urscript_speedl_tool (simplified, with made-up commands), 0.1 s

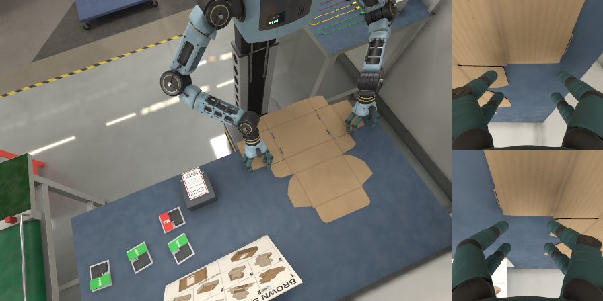R 70 966 340, 19 87 -45, 92 0 39, 53, tips 19 -34 131, 19 35 131, -19 34 131, -19 -34 131. L 519 969 511, 17 89 -42, 93 0 38, 84, tips 18 50 131, 19 -50 131, -19 -45 131, -19 45 131. Base. Camera 1811, -6 92 40, 100 7 0

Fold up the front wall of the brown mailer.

right: speedl(in_tool([0.206, 0.035, -0.198, -0.27, -0.40, -0.26]), a=5)
right: rq_move(136)
right: set_thumb([0.000, 0.000, 0.000])
right: set_index([0.000, -0.006, -0.010])
right: set_middle([0.000, 0.000, 0.000])
right: set_ring([0.000, 0.000, 0.000])
left: speedl(in_tool([0.095, -0.194, -0.056, -0.01, 0.58, -0.02]), a=5)
left: rq_move(76)
left: set_thumb([0.000, -0.012, 0.002])
left: set_index([0.000, 0.014, -0.006])
left: set_middle([0.000, 0.000, 0.000])
left: set_ring([0.000, 0.000, 0.000])
set_base([0.000, 0.000, 0.00])
